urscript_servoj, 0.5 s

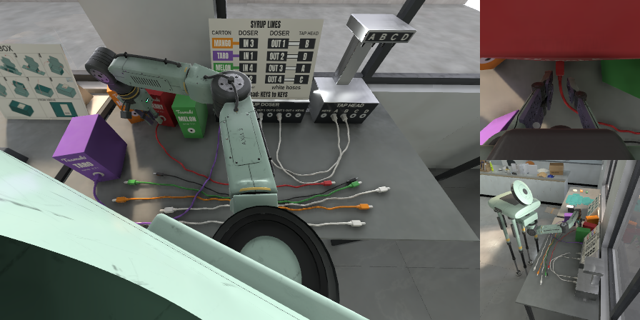R joints -26 98 -89 76 84 -93 90, 539 560 81, 22 5 -98, 21 -98 0, 25. Torso joints 612. Base. Head 24 57. Camera 220 29 548, 50 22 -84, 41 -91 0
servoj([-0.4598, 1.7023, -1.5501, 1.3282, 1.4690, -1.6230, 1.5646])
rq_move(202)
set_torso([0.612])
set_base([0.000, 0.000, 0.0000])
set_head([0.4191, 0.9929])

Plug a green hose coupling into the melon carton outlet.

servoj([-0.4382, 1.7277, -1.5114, 1.5124, 1.5001, -1.6531, 1.5896])
set_torso([0.611])
set_base([0.000, 0.000, -0.0004])
set_head([0.4211, 0.9907])
